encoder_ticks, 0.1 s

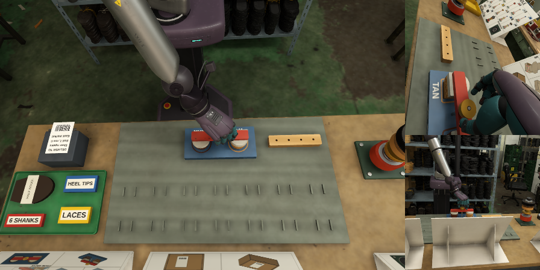R joints 22 40 36 122 -95 -8 43, 445 157 965, -1 1 -100, 55 83 0, 31, tips 15 15 124, 15 79 125, 6 44 74, -10 40 66, -21 39 60. Torso joints 788. Base. Camera 735 142 1634, -39 -6 -92, 0 100 -7
2296,2508,2453,3434,965,1962,2536,31,15,15,124,15,79,125,6,44,74,-10,40,66,-21,39,60,788,0,0,2048

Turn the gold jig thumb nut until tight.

2203,2491,2329,3391,747,1822,2673,31,15,15,124,15,79,125,6,44,73,-10,40,66,-21,39,59,788,0,0,2048
